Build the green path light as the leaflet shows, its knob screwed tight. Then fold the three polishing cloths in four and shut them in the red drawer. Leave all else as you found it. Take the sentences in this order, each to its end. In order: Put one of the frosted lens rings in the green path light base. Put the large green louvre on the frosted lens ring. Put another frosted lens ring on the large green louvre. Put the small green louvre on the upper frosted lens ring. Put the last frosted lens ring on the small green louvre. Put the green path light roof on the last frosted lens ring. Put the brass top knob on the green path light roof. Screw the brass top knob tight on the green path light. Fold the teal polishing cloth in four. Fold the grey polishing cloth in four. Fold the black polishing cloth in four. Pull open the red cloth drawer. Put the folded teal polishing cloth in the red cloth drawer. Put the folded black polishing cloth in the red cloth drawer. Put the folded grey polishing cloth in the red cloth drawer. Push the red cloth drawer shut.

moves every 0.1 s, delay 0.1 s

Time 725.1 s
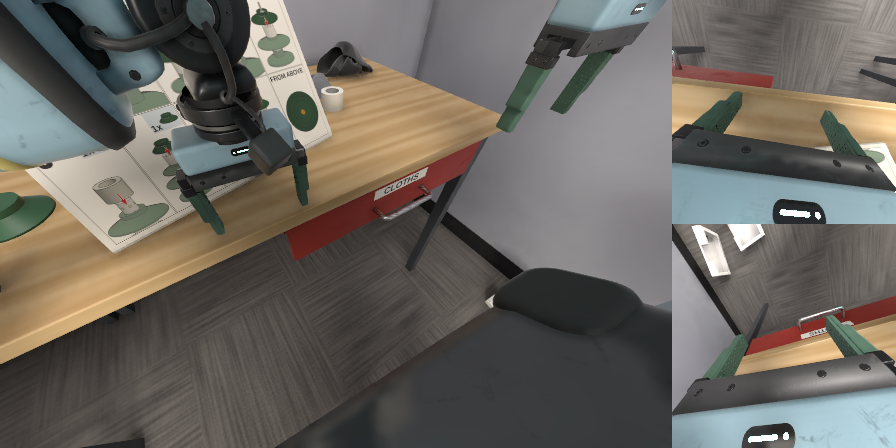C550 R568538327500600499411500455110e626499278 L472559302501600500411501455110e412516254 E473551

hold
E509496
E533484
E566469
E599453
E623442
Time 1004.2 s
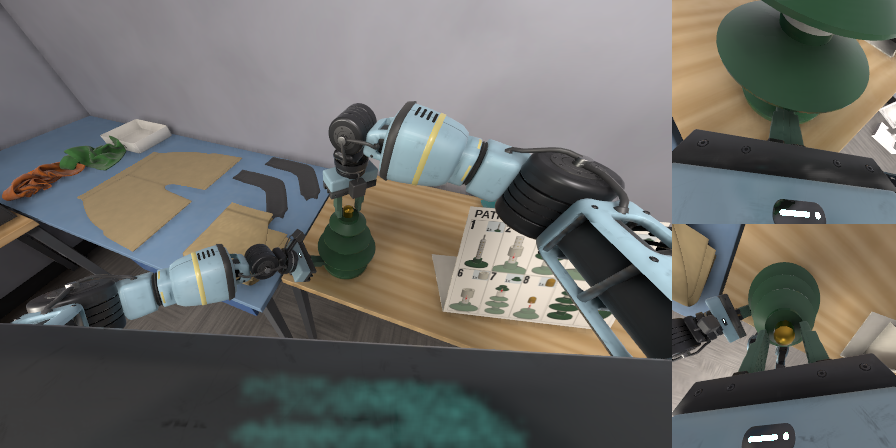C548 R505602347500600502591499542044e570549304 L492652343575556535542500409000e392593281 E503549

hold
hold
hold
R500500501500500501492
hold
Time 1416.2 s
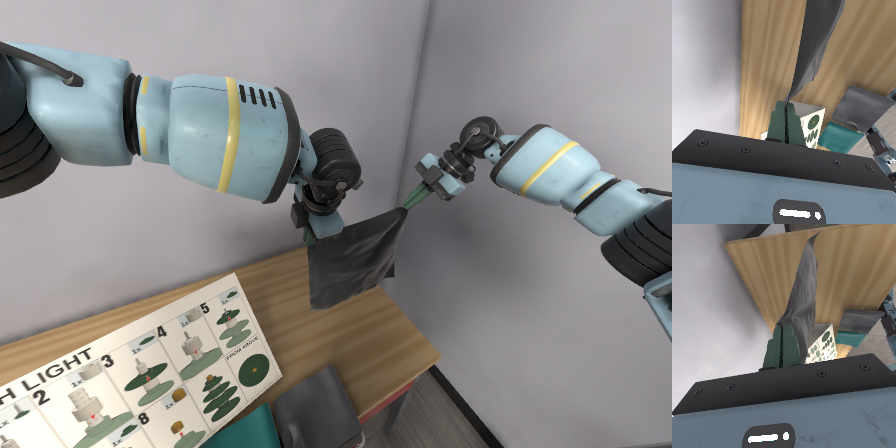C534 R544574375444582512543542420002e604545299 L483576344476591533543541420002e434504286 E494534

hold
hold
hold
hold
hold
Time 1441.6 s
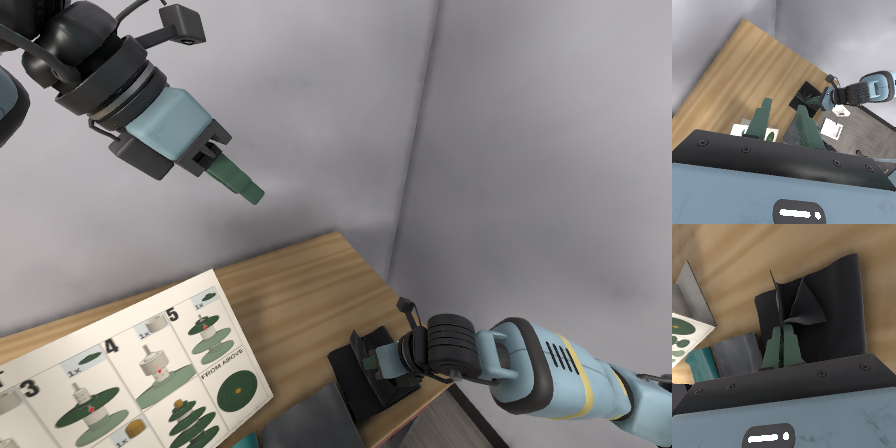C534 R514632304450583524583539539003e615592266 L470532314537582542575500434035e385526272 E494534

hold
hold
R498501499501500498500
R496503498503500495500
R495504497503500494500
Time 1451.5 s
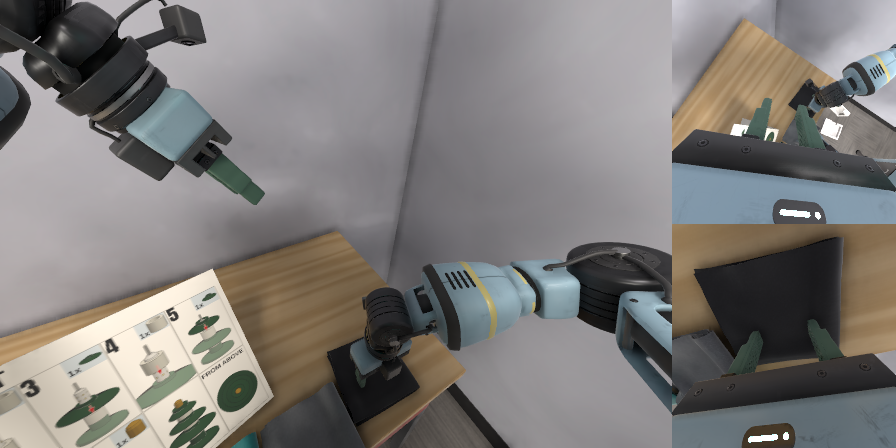C534 R519640301500600500590500543064e592560297 L470532314537582542575500434035e385527272 E494534

R500504500
R500504500
R500500500
hold
hold
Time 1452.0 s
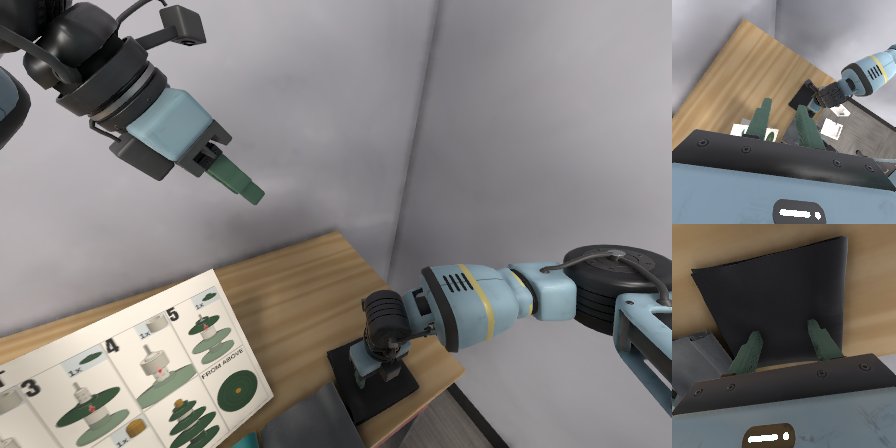C534 R519640301500600500590500543064e592560297 L470532314537582542575500434035e385527272 E494534

hold
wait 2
R501500500
R503501498
R505501497
R505501497
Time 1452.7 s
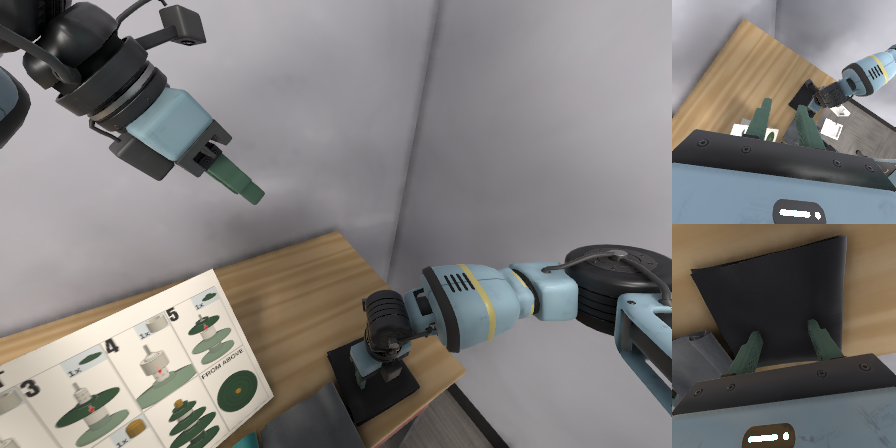C534 R520640301500600500590500543064e593560296 L470532314537582542575500434035e386527272 E494534

R505501497500499500500
R506501497
R506501497
R505501497
R505501496500499500500
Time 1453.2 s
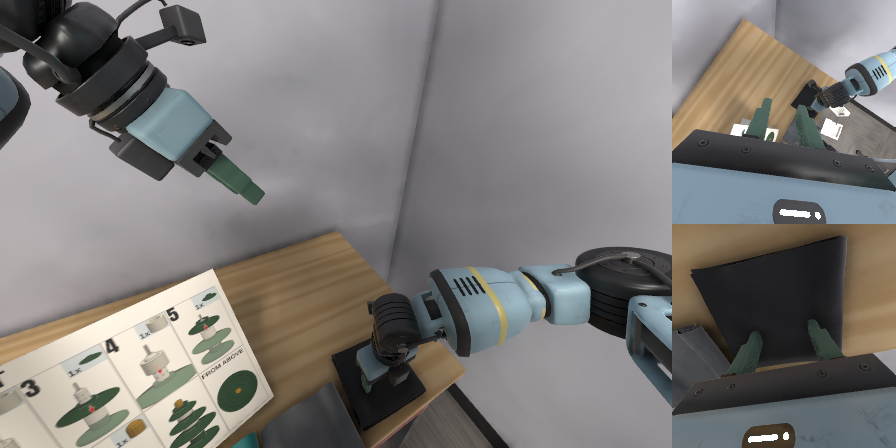C534 R523640299500600500590500543064e596560295 L470532314537582542575500434035e385527272 E494534

R505501495
R504501494
R504501494
R504501494500499499500
R504501494
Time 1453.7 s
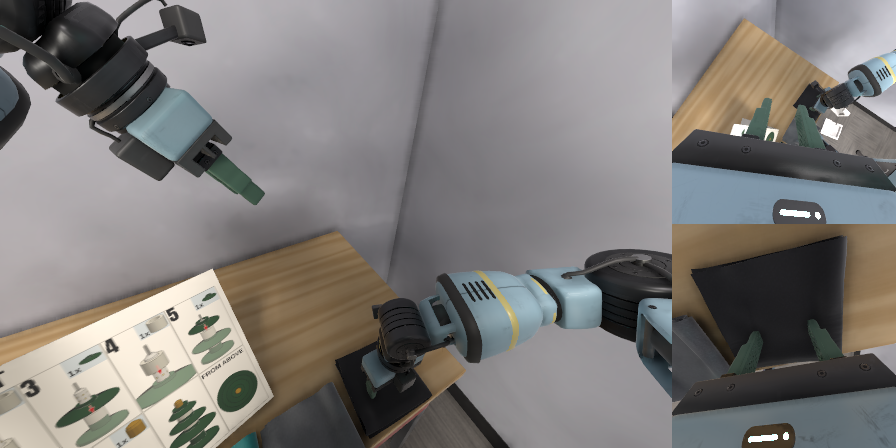C534 R525640297500600500590500544064e598560294 L470532314537582542575500434035e385527272 E494534

R503501494500499500500
R504501493
R504501493
R504501494
R504501494500499500500
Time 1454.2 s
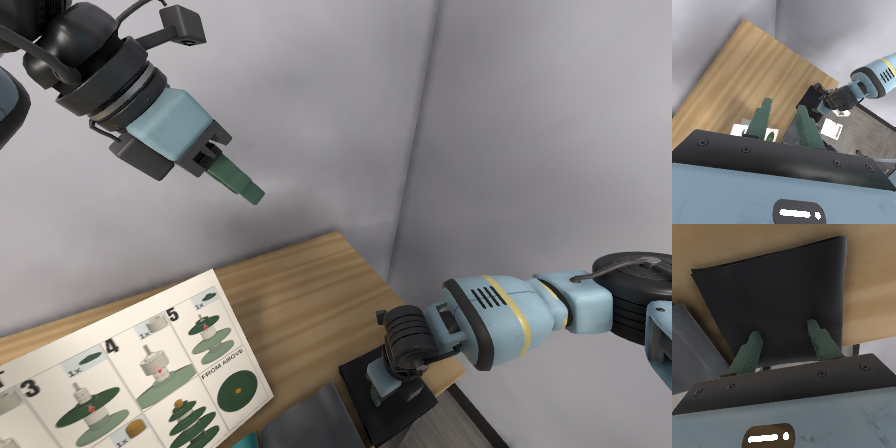C534 R527640293500600500589500545064e600560293 L470532314537582542575500434035e385527272 E494534

R504501494
R503501494
R503501494500499499500
R503501495
R502501497
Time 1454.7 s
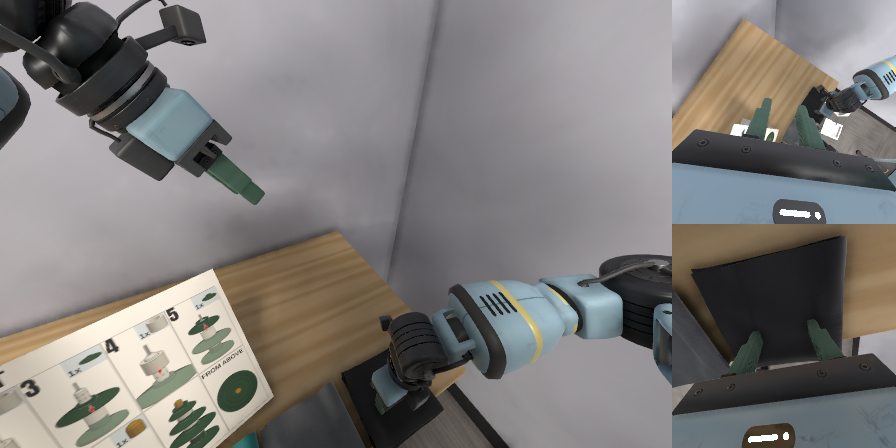C534 R528640290500600500588500547064e602561292 L470532314537582542575500434035e385527272 E494534

hold
hold
hold
R501497500e503506495 L500495499e502499501
R501488502501500500500e507510488 L500485498501500500500e504494501
R500478503e507507483 L501476497502500500500e506486499
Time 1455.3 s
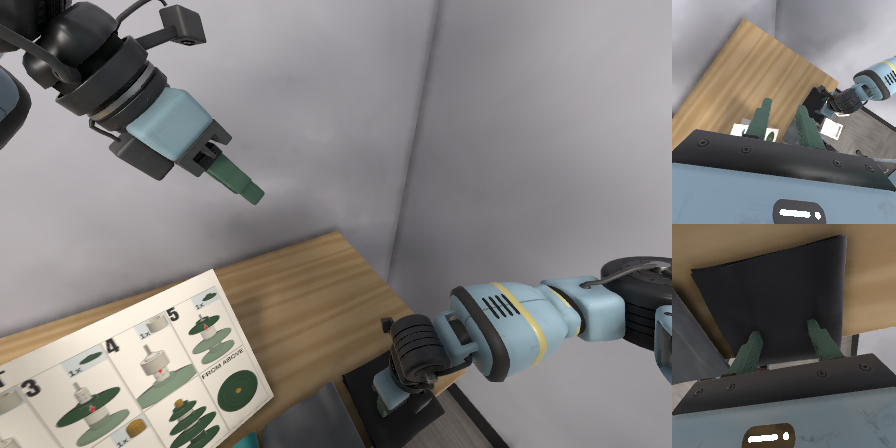C534 R529640290500600500588500547064e604564290 L470532314538582543575500434035e386526273 E494534

R500472502501500500500e505501481 L501472497e507481497
R500473501501500500500e503495482 L500472498501500500500e506479494
R500479501e501492484 L500479500e504481492
R500483500e499492484 L500483501e504484491
R500485498e498493482 L500485501499500500500e505486490
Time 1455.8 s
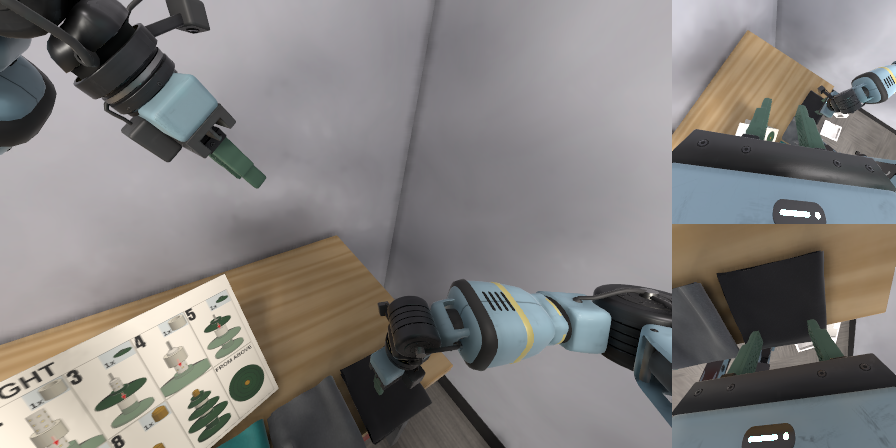C534 R528639301500600502588499547064e604574290 L469530323537581545575502434035e388529279 E494534

R500491497499500500500e497495480 L499493503498500500500e504489488
R501501496498500500500e497504484 L499503505498500500500e503499493
R500505497498500500500e499508492 L500507505
L500506503
hold
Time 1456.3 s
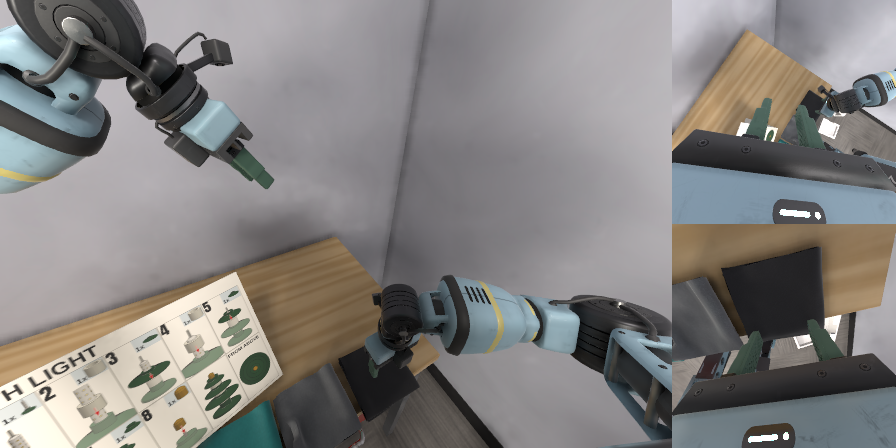C534 R527645308500600499588500547064e603583292 L468537333537583542575500434035e389535285 E494534

hold
L500498499500500500500
L500499500 B493500504
B482500512
B470501520
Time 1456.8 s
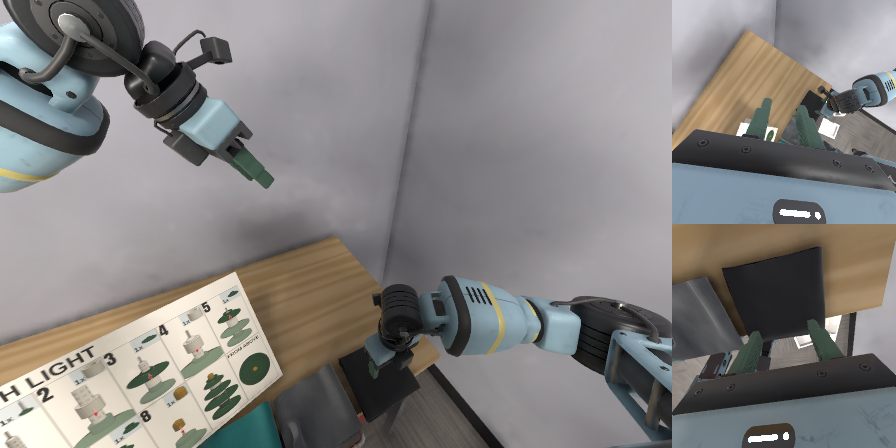C534 R527645307500600500588500547064e602582290 L468536333537583542575500434035e389534281 E494534

B458501527
B449500533
B442500538
B438500541
B437500541
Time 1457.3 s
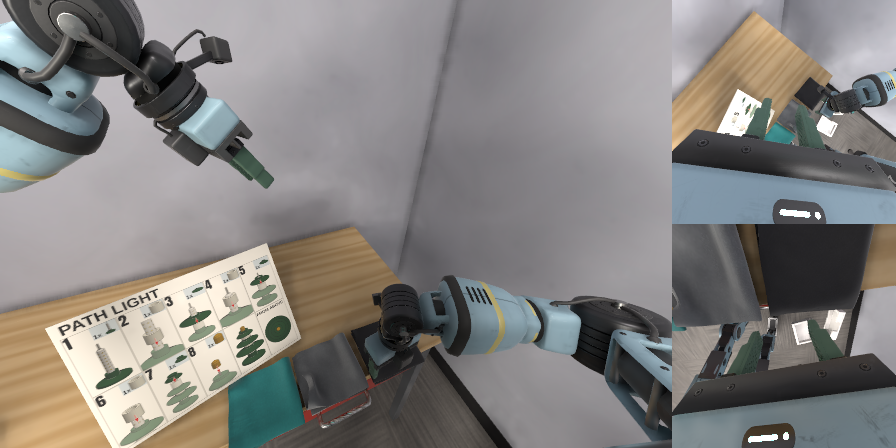C534 R527644308500600500588500547064e602582290 L468536333538583542575500433035e388534279 E494534

B438499540
B442499538
B449500534
B458500529
B468500522
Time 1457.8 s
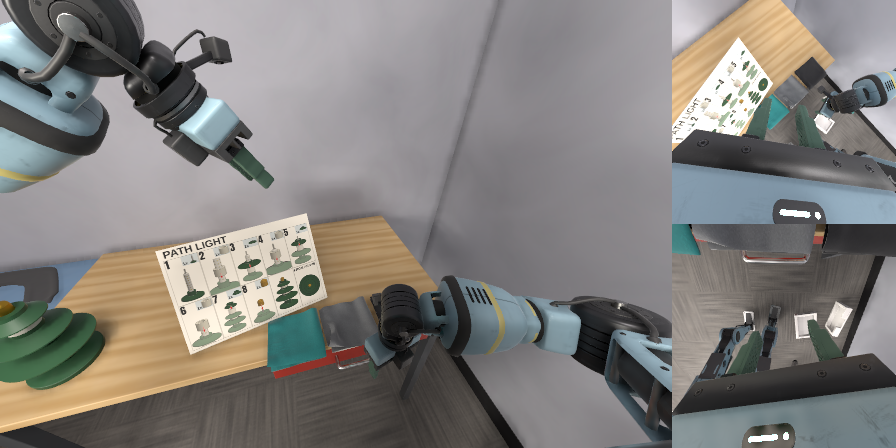C534 R527644308500600500588500547064e602582292 L468536333538582543575500433035e388535282 E494534

B480501513
B492501505
hold
hold
hold
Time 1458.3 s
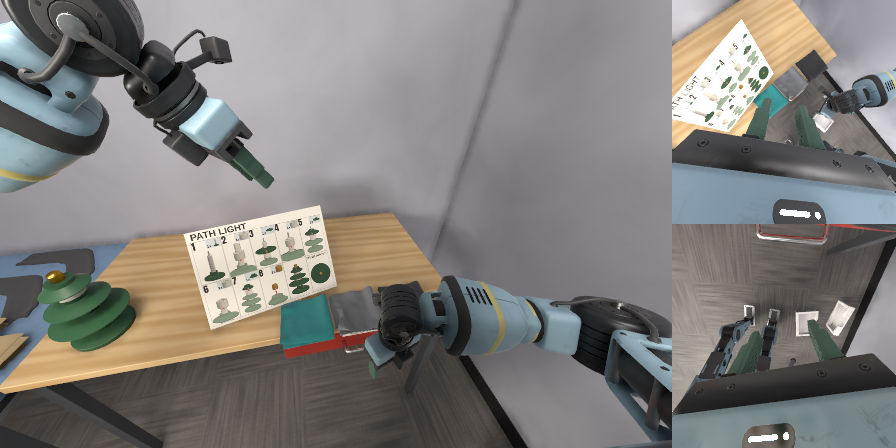C534 R527644308500600500588500547064e603582292 L468536333537582542575500434035e389534284 E494534

hold
hold
hold
hold
E498502
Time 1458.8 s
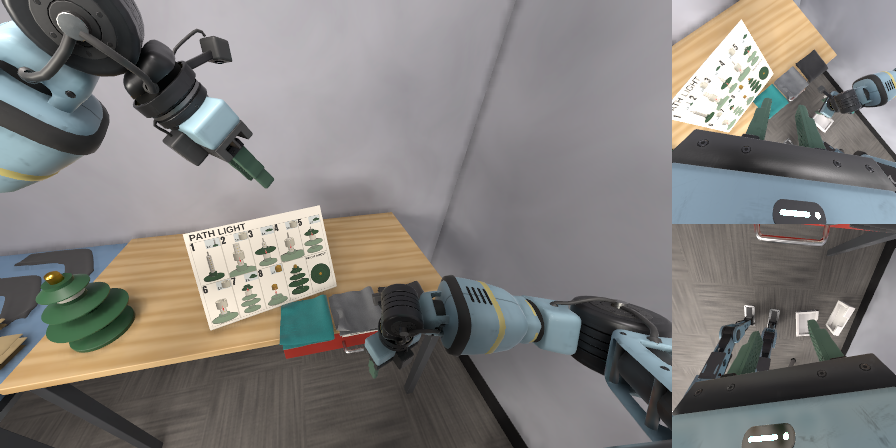C534 R527644308500600500588500547064e603582292 L468536333537582542575500434035e389534285 E494534

E486516
E469539
E455556
E457554
hold
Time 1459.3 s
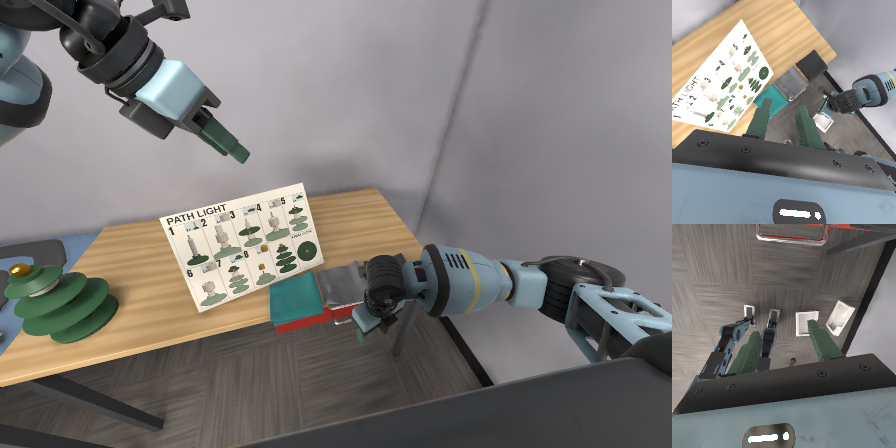C543 R516640313500600500581500558064e593578307 L454532329532582547583500444035e382530271 E487544

hold
hold
hold
hold
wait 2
R501505502499504505500
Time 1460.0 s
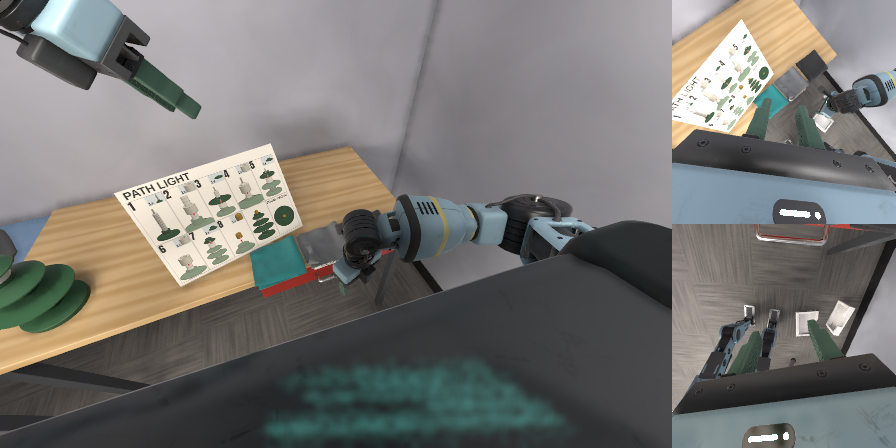C548 R510638315500600500577500564064e587576315 L447530327528582549587500450035e379528264 E483549

R501510504498509510497
R503512505498511512500
R502511505498511512500
R502511505498510512500
R502511505498510512497
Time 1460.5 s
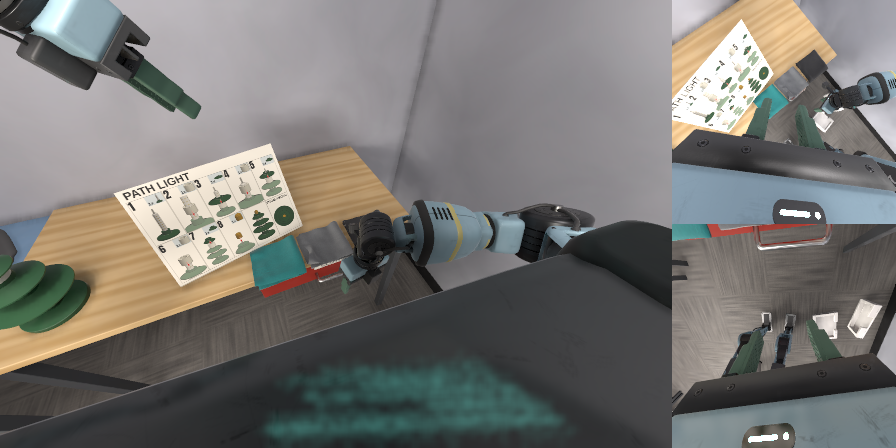C548 R510643317481598498585517550061e598579308 L447530327528582549587500450035e379528264 E483549

R502511505499511512500
R502511506499511512500
R502511506498511512500
R502511506498510512496
R501511506498510512500
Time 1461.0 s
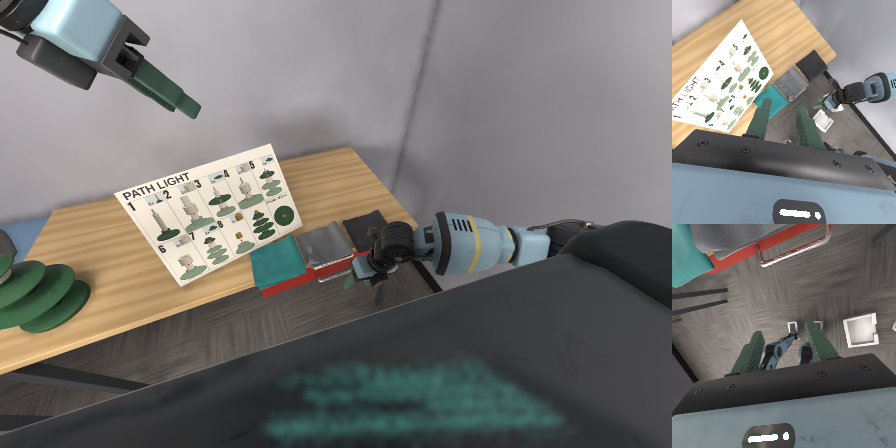C548 R511650320460591501587538531054e607581300 L447530327528582549587500450035e379528264 E483549

R502510506498511512500
R502510505498511512500
R502510505498510513497
R502511506498510512500
R503510507498511512500
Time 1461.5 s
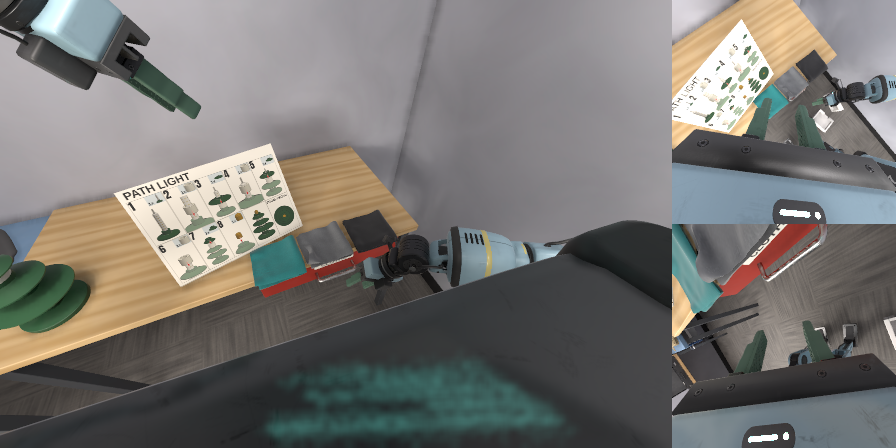C548 R512655323440580507580559512051e613584293 L447530327528582549587500450035e379528264 E483549

R503510507498511512500
R503510506498510512497
R502509506499510512500e503503494
R503509506498510512500
R503508505498509510500
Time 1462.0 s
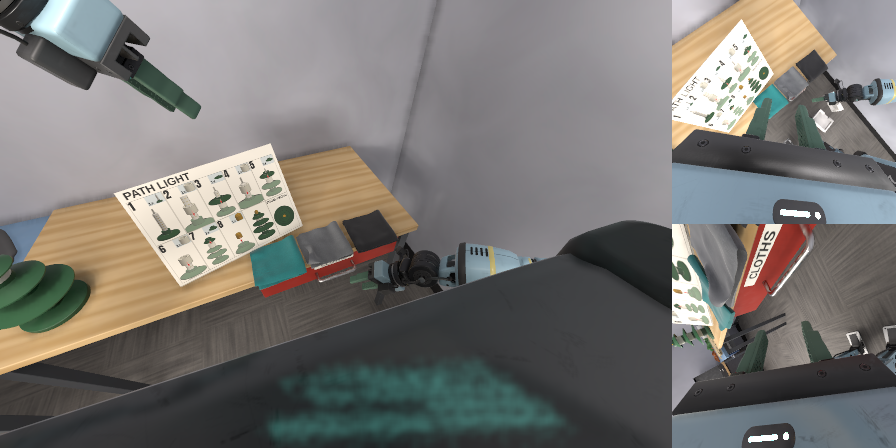C548 R514661327426565518565576494048e615586289 L447530327528582549587500450035e379528264 E483549

R502506505499507507500e498499502
R500506503499506506500e494491514
R502506506499507507497e492486521
R504508506499508509500e491492517
R504508506498509511500
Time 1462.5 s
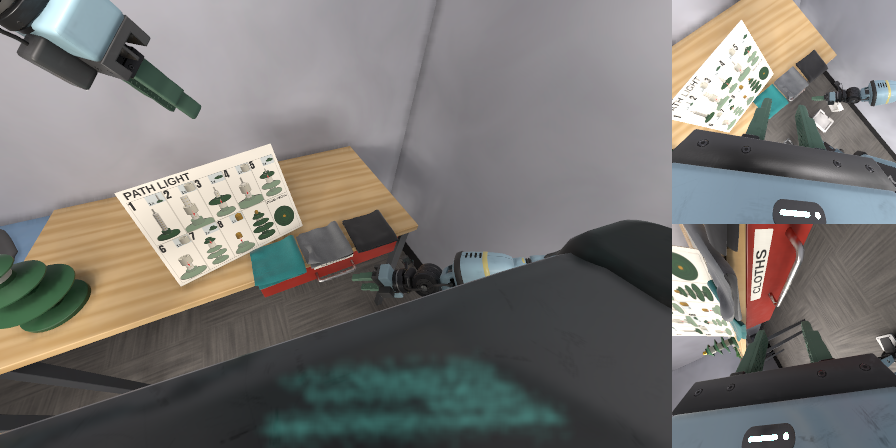C548 R515664330421554527552584484045e612582295 L447530327528583549587500450035e379529264 E483549

R504509507498510512500
R505510507498511512497
R505510506498511512500
R505509507498511512500
R504509507498510512500
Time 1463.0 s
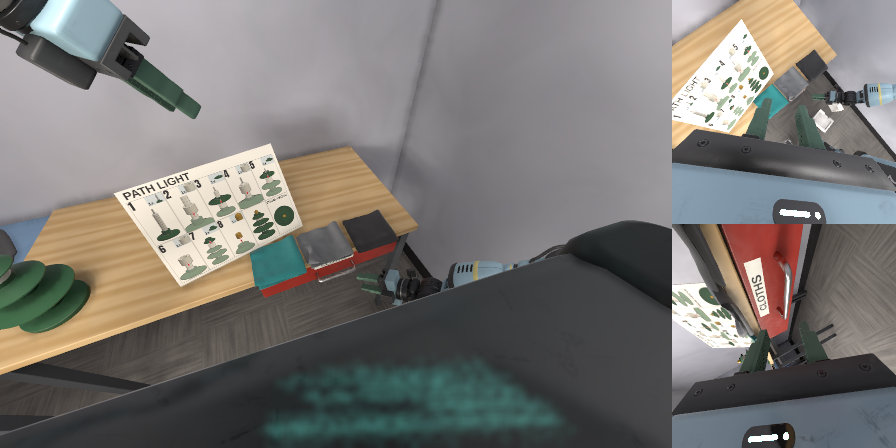C548 R517669333417537542527592472042e607589294 L447530327528582549587500450035e379528264 E483549

R504508506498509510500
R503504503499505505500
R501501501500502501497
R500500500501500500497
R500501499500500500500
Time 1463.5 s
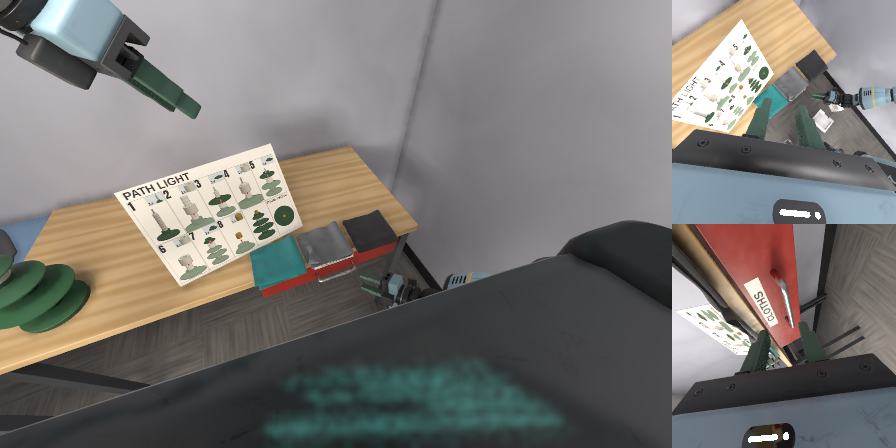C548 R519672335418528550513594468039e605593292 L447530327528582549587500450035e379528264 E483549

hold
R500500500
hold
hold
R490504505
R480509510500500500497
